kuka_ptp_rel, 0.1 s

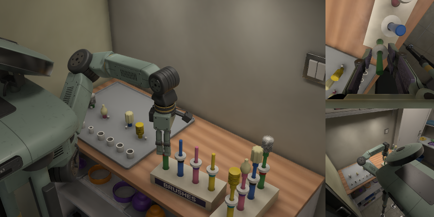R joints -37 114 63 121 55 99 -30, 515 -183 140, 0 0 -100, -88 -47 0, 35. Torso joints 592. Base. Camera -240 -874 993, 60 56 -57, 67 -74 -2

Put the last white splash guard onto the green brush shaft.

GRIP(46.2)
